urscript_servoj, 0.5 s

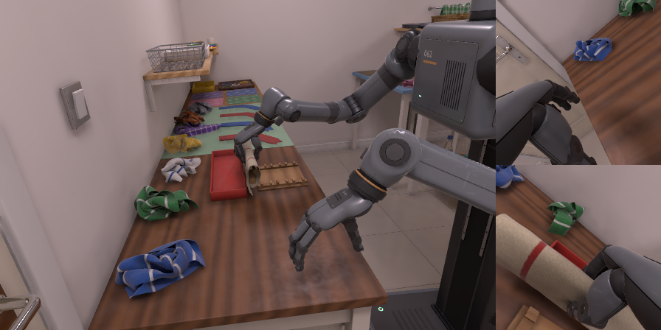R joints 22 37 -26 106 22 -75 37, 615 -216 893, 0 0 -100, 100 3 0, 8, tips 15 27 123, 24 54 126, 6 51 126, -14 59 120. L joints -5 47 -8 132 28 -79 35, 490 301 922, -1 0 -100, -100 -2 1, 96, tips 17 13 122, 29 -106 123, 6 -107 125, -18 -107 121. Torso joints 663. Base. Camera 632 783 1325, -1 -91 -41, -100 5 -8
servoj([0.3757, 0.6522, -0.4621, 1.8556, 0.3913, -1.3061, 0.6458]) # right
rq_move(233) # right
set_thumb([0.015, 0.027, 0.123]) # right
set_index([0.024, 0.054, 0.126]) # right
set_middle([0.006, 0.051, 0.126]) # right
set_ring([-0.014, 0.059, 0.120]) # right
servoj([-0.0808, 0.8286, -0.1360, 2.3030, 0.4962, -1.3763, 0.6052]) # left
rq_move(0) # left
set_thumb([0.017, 0.013, 0.122]) # left
set_index([0.029, -0.106, 0.123]) # left
set_middle([0.006, -0.107, 0.125]) # left
set_ring([-0.018, -0.107, 0.121]) # left
set_torso([0.663])
set_base([0.000, 0.000, 0.0000])

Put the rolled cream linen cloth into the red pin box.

servoj([0.4104, 0.6941, -0.4041, 1.7259, 0.4864, -1.2242, 0.5396]) # right
rq_move(255) # right
set_thumb([0.019, 0.058, 0.112]) # right
set_index([0.022, 0.033, 0.117]) # right
set_middle([0.006, 0.039, 0.120]) # right
set_ring([-0.014, 0.057, 0.119]) # right
servoj([-0.0818, 0.8286, -0.1352, 2.3033, 0.4965, -1.3759, 0.6048]) # left
set_middle([0.006, -0.108, 0.125]) # left
